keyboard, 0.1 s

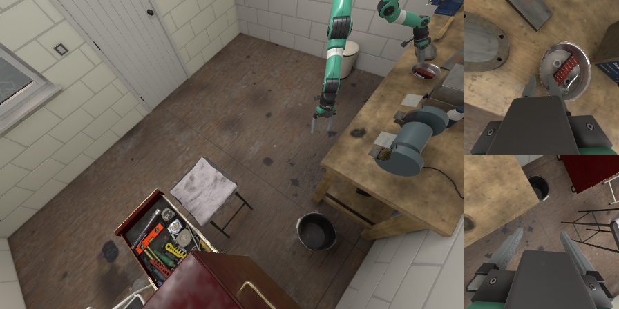R 292 938 616, -8 94 -34, -97 -16 -20, 80. L 1030 1051 1133, 34 87 -36, -11 -34 -93, 24. Base. Camera 1106, -18 86 48, 98 21 0

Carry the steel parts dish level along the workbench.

L> a11 r9 w1 z18
